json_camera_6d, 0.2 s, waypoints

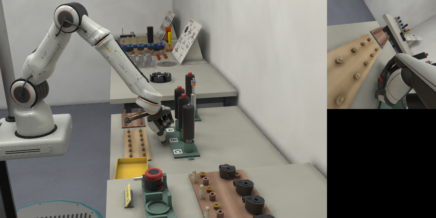R 0 136 1631, 36 84 40, -14 -38 92, 6, tips 24 46 154, 26 83 156, 9 64 92, -14 60 82, -31 58 74. Base. Camera 701, -3 -94 -35
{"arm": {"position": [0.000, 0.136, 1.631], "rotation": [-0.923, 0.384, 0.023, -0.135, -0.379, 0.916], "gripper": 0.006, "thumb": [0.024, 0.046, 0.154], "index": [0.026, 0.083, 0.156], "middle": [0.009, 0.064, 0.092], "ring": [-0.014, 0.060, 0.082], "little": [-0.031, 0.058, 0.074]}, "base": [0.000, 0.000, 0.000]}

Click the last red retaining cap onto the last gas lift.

{"arm": {"position": [0.000, 0.137, 1.632], "rotation": [-0.923, 0.384, 0.021, -0.136, -0.378, 0.916], "gripper": 0.000, "thumb": [0.025, 0.052, 0.152], "index": [0.027, 0.076, 0.154], "middle": [0.009, 0.064, 0.089], "ring": [-0.014, 0.061, 0.080], "little": [-0.031, 0.059, 0.073]}, "base": [0.000, 0.000, 0.000]}
